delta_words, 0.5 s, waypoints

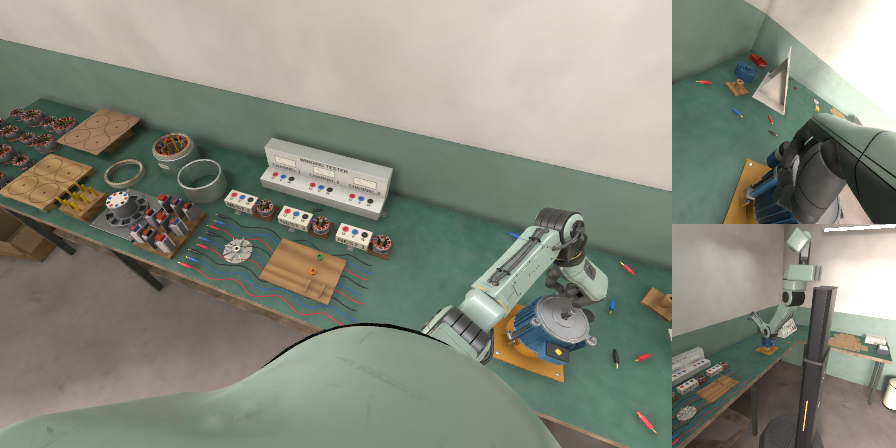R 592 742 309, 4 100 -2, 83 -5 -56, 0, tips 21 43 128, 25 66 131, 8 54 76, -14 52 68. Base. Head 19 54. Camera 923, 0 81 58, 100 0 0

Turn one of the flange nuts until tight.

R left 5 up 4 near 7 ccw 1 open 8t501493500i498510499m500499504r501498504 B500500500 E499500
